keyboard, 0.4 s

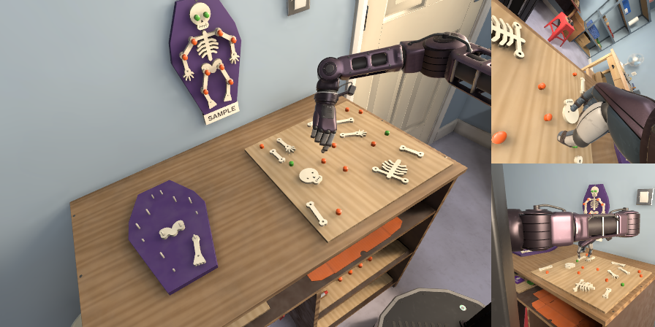R 150 563 635, -22 97 0, -2 0 -100, 25, tips 12 13 105, 13 65 105, 6 37 62, -8 34 55, -18 33 50. Base. Camera 640, -9 69 72, 99 13 0

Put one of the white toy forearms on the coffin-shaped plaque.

> d1 x1 B -65 -70 0.0
